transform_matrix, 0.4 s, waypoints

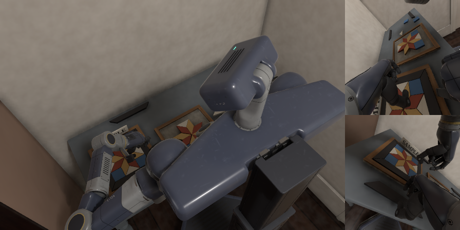R 235 265 29, 0 -1 -100, 100 -8 0, 19, tips 17 23 106, 17 71 107, 6 43 75, -10 40 66, -21 39 59. L 372 224 86, 0 -1 -100, -26 97 -1, 33, tips 16 -14 108, 16 -80 110, 6 -43 74, -10 -40 66, -22 -39 59. Base. Camera -238 335 1133, 54 -25 -81, -52 -85 -8
right matrix: 0.076 0.997 0.000 0.235 0.997 -0.076 -0.006 0.265 -0.006 0.000 -1.000 0.029; gripper: 0.019; thumb: 0.017 0.023 0.106; index: 0.017 0.071 0.107; middle: 0.006 0.043 0.075; ring: -0.010 0.040 0.066; little: -0.021 0.039 0.059
left matrix: -0.965 -0.262 -0.001 0.372 -0.262 0.965 -0.006 0.224 0.003 -0.006 -1.000 0.086; gripper: 0.033; thumb: 0.016 -0.014 0.108; index: 0.016 -0.080 0.110; middle: 0.006 -0.043 0.074; ring: -0.010 -0.040 0.066; little: -0.022 -0.039 0.059
base: 0.000 0.000 0.000

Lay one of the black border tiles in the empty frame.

right matrix: 0.076 0.997 -0.007 0.234 0.997 -0.076 -0.001 0.266 -0.001 -0.007 -1.000 0.003; thumb: 0.017 0.024 0.106; index: 0.017 0.071 0.108
left matrix: -0.965 -0.262 -0.002 0.372 -0.262 0.965 -0.005 0.224 0.003 -0.004 -1.000 0.086; thumb: 0.015 -0.014 0.108; middle: 0.006 -0.044 0.074; little: -0.021 -0.039 0.059
